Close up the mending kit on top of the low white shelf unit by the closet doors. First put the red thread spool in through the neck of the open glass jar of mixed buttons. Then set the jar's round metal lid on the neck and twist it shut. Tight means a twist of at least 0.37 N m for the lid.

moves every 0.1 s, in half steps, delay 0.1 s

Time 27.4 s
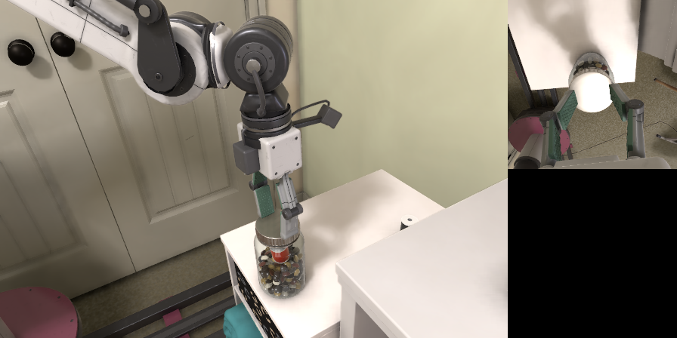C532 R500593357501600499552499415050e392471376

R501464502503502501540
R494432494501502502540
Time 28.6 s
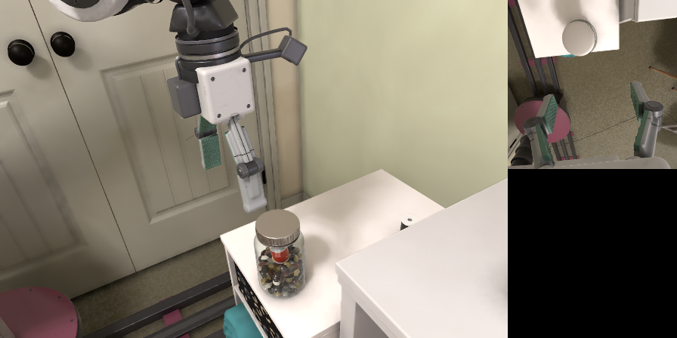C532 R486565345500600500551500414100e374455373

hold
hold
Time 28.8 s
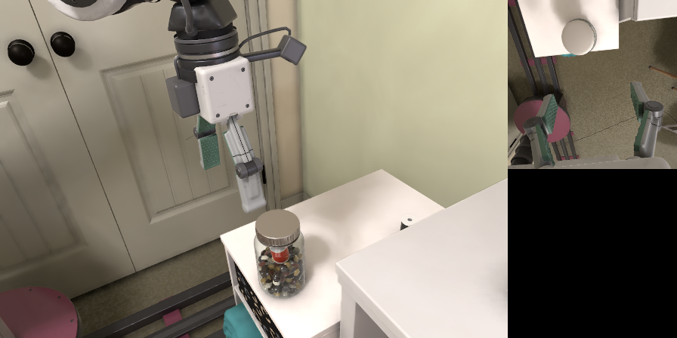C532 R486565345500600500551500414101e374455373

hold
hold
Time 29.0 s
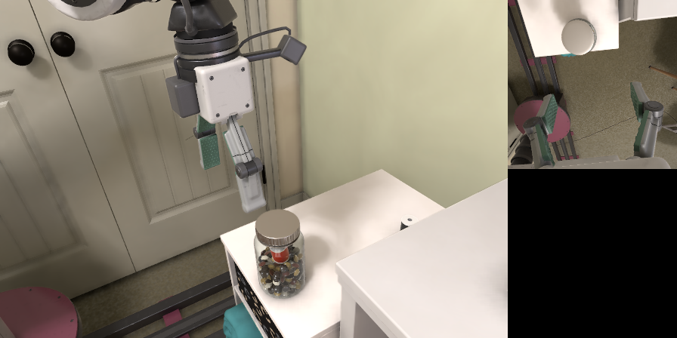C532 R486565345500600500551500414100e374455373

hold
hold
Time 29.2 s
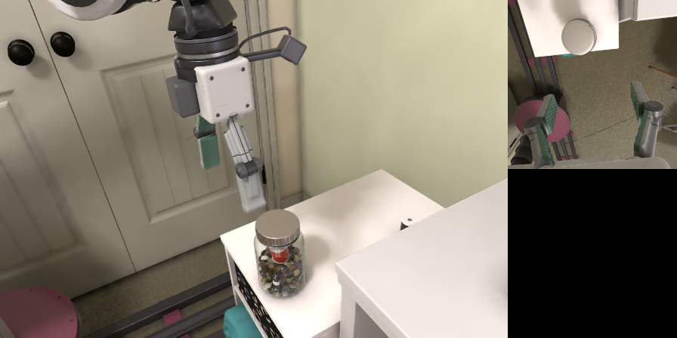C532 R486565345500600500551500414100e374455373

hold
hold
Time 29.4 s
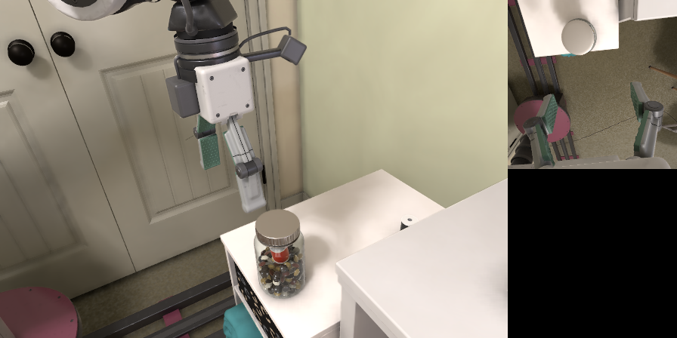C532 R486565345500600500551500414100e374455373

done
